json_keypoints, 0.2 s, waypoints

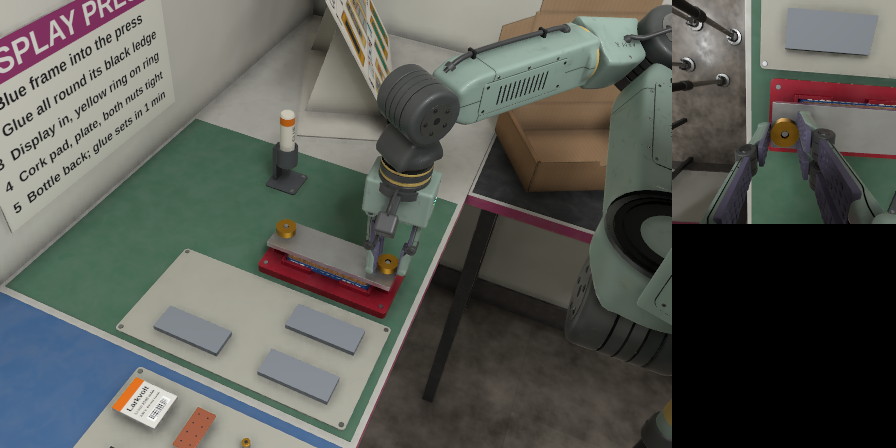R 512 22 63, 0 0 -100, 93 37 0, 28. Base. Camera 222 516 661, 45 -57 -69, -75 -66 6
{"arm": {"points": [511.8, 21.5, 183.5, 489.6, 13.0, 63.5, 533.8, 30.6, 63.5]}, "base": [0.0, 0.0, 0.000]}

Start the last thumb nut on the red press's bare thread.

{"arm": {"points": [512.1, 20.7, 183.7, 491.3, 18.4, 63.7, 532.9, 23.6, 63.7]}, "base": [-0.1, 0.0, 0.000]}
